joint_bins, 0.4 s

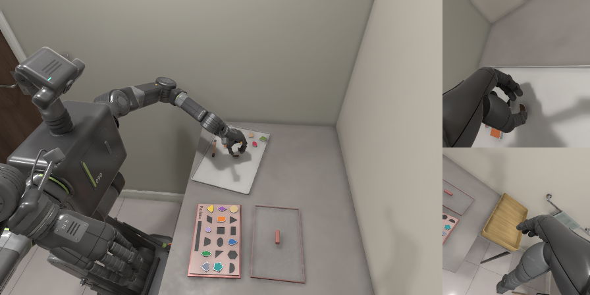R joints 126 74 -66 115 -81 110 -137, 312 -339 498, 0 0 -100, 100 0 0, 96, tips 15 -12 123, 21 106 124, 4 106 125, -13 107 122, -28 104 102. L joints 26 67 -41 113 30 -74 75, 437 397 63, 0 0 -100, -84 -54 0, 27, tips 15 -26 124, 24 -68 126, 6 -67 125, -10 -41 66, -22 -39 59. Torso joints 345. Base. Camera 590 -538 1019, -17 70 -70, 98 19 -4

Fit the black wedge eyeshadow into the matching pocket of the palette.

128 128 128 128 128 128 128 255 128 128 128 128 128 128 128 128 128 128 128 128 128 128 128 125 121 134 101 121 112 159 70 128 128 128 128 128 128 128 128 128 128 128 128 128 128 128 128 128 128 128
